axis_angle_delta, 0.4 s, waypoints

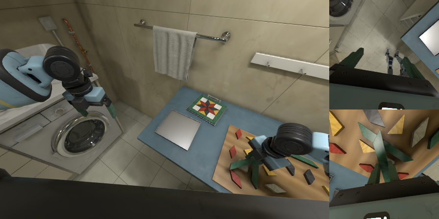R 347 -366 846, 0 -1 -100, -96 -28 0, 23. L 432 286 1011, 0 0 -100, 0 -100 0, 110. Base. Camera 170 5 1354, 66 4 -75, 7 -100 0

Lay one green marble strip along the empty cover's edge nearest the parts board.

right position: 8.8 13.2 0.1; rotation: 0.00 0.00 1.00 26.4; gripper: 1.4
left position: 0.0 0.0 0.0; rotation: -0.99 -0.15 -0.03 0.1
base: 0.0 0.0 0.0
